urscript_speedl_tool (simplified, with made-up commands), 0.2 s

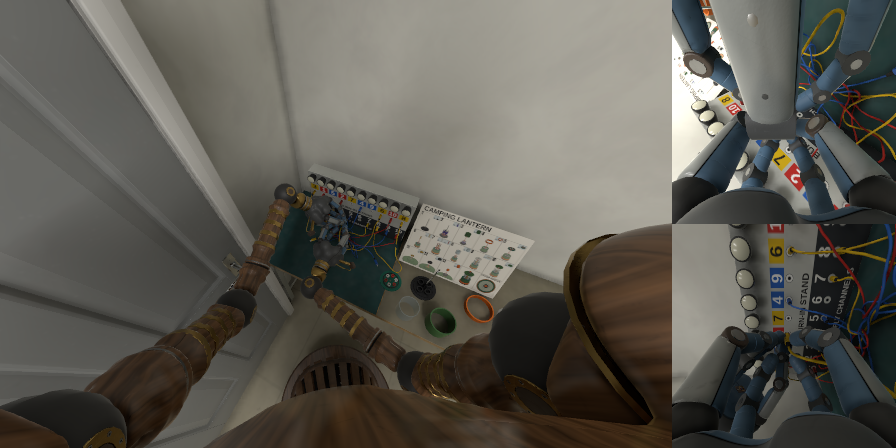R 18 805 546, 38 3 93, -66 71 25, 31, tips 0 -25 179, 25 0 179, 0 26 179, -26 0 179. L 24 800 593, 75 66 8, -55 67 -49, 0, tips 0 9 179, 15 -2 179, 2 -7 178, -10 -1 180. Base. Head -10 54. Camera 983, 0 81 58, 100 0 0

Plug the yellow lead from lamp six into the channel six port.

right: speedl(in_tool([0.015, 0.014, 0.052, 0.00, 0.00, 0.00]), a=5)
right: rq_move(238)
right: set_thumb([0.000, 0.021, -0.012])
right: set_index([-0.030, 0.000, -0.017])
right: set_middle([0.000, -0.033, -0.017])
right: set_ring([0.032, 0.000, -0.015])
left: speedl(in_tool([0.000, 0.000, 0.000, 0.00, 0.00, 0.00]), a=5)
left: rq_move(255)
left: set_thumb([0.000, 0.000, 0.000])
left: set_index([0.000, 0.000, 0.000])
left: set_middle([0.000, 0.000, 0.000])
left: set_ring([0.000, 0.000, 0.000])
set_base([0.000, 0.000, 0.00])
set_head([0.00, 0.00])
